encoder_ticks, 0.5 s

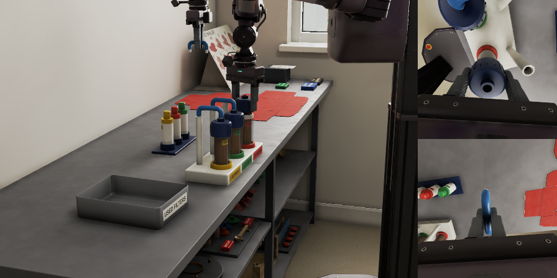R joints 133 43 -142 84 -74 32 -41, 539 -364 300, 0 0 -100, -30 -95 0, 11. L joints 101 8 -109 105 -70 6 57, 379 -25 163, 0 0 -100, 77 -64 0, 57. Torso joints 749. Base. Camera 375 1831 582, 6 -96 -27, -100 -6 -1
3559,2537,432,2999,1211,2409,1580,11,3198,2138,809,3244,1247,2114,2692,57,749,0,0,2048

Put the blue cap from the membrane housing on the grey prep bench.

3556,2536,432,2998,1213,2408,1581,0,3315,2166,806,3220,1244,2239,2540,47,750,0,0,2048
